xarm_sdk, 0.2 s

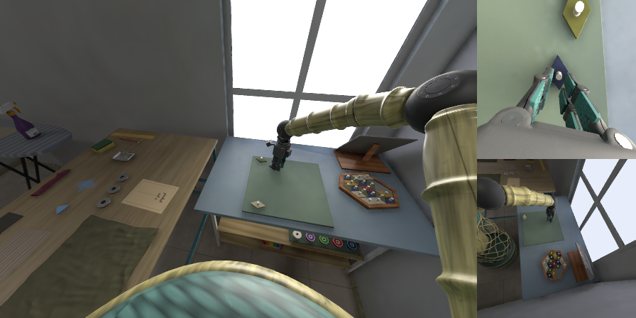R 804 130 43, 0 1 -100, 95 -31 0, 23. Camera 126 37 669, 67 33 -67, 45 -89 0
arm.set_servo_cartesian([804.4, 129.7, 42.5, -179.8, -0.4, 72.1])
arm.set_gripper_position(174)

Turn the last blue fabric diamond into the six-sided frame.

arm.set_servo_cartesian([804.1, 130.4, 41.3, -179.8, -0.4, 72.1])
